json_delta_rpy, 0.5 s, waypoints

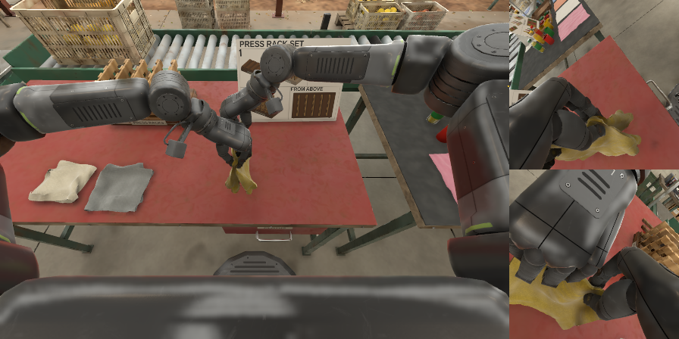R 449 50 993, -1 0 -100, -2 100 0, 0, tips 16 38 124, 21 51 126, 8 52 125, -13 47 122, -28 49 110. L 351 48 993, 0 1 -100, -3 100 1, 0, tips 15 -36 125, 21 -51 126, 5 -50 126, -13 -48 122, -28 -49 109. Base. Head 0 57. Camera 68 1 1416, 53 0 -85, 0 -100 0

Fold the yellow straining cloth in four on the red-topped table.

{"right": {"position": {"x": -2.7, "y": -31.7, "z": -4.0}, "rotation": {"roll": -0.1, "pitch": -0.4, "yaw": 0.0}, "thumb": {"thumb_x": 5.9, "thumb_y": 41.7, "thumb_z": -25.9}, "index": {"index_x": -3.0, "index_y": -25.9, "index_z": -14.2}, "middle": {"middle_x": -3.2, "middle_y": -12.0, "middle_z": -7.0}, "ring": {"ring_x": 0.0, "ring_y": -0.1, "ring_z": 0.0}, "little": {"little_x": 0.5, "little_y": 0.4, "little_z": 0.0}}, "left": {"position": {"x": -2.4, "y": -31.0, "z": -4.2}, "thumb": {"thumb_x": 6.5, "thumb_y": -45.7, "thumb_z": -27.1}, "index": {"index_x": -2.7, "index_y": 26.2, "index_z": -14.1}, "middle": {"middle_x": 0.0, "middle_y": 15.0, "middle_z": -8.3}, "ring": {"ring_x": 0.3, "ring_y": 0.2, "ring_z": 0.4}, "little": {"little_x": 0.1, "little_y": -0.4, "little_z": 0.0}}, "base": {"forward": 0.0, "left": 0.2, "turn_left": 0.0}, "head": {"pan": 0.1, "tilt": 0.0}}
